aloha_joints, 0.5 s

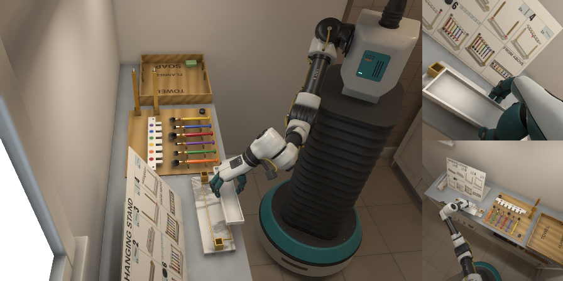R joints 46 -3 65 -34 -86 52, 635 -293 105, 1 -3 -100, 57 -82 3, 49, tips 15 15 124, 24 80 125, 6 80 125, -10 43 56, -22 42 51. Torso joints 345. Base. Camera 1356 -66 1016, -68 -28 -68, -43 90 6
[0.808, -0.052, 1.129, -0.592, -1.497, 0.907, 0.51, 0.015, 0.015, 0.124, 0.024, 0.080, 0.125, 0.006, 0.080, 0.125, -0.010, 0.043, 0.056, -0.022, 0.042, 0.051, 0.345, 0.000, 0.000, 0.000]

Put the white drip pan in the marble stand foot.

[0.834, -0.001, 0.905, -0.583, -1.300, 1.003, 0.36, 0.016, 0.029, 0.122, 0.023, 0.072, 0.124, 0.006, 0.073, 0.123, -0.011, 0.043, 0.056, -0.021, 0.042, 0.051, 0.345, 0.000, 0.000, 0.000]
